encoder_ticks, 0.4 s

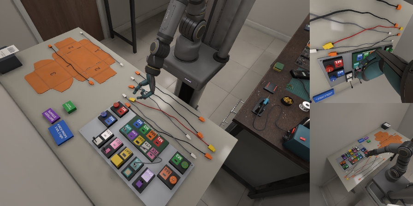R joints 5 6 10 140 -62 -5 -57, 455 24 129, 78 -39 -50, -5 76 -65, 7, tips 13 26 104, 13 53 105, 6 37 62. Torso joints 577. Base. Camera 747 357 696, -45 -36 -82, -67 74 5
2106,2112,2162,3639,1339,1987,1402,7,13,26,104,13,53,105,6,37,62,577,0,0,2048

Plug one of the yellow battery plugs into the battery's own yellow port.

2385,2135,2498,3601,1481,2164,1216,7,12,26,104,13,53,105,6,37,63,577,0,0,2048
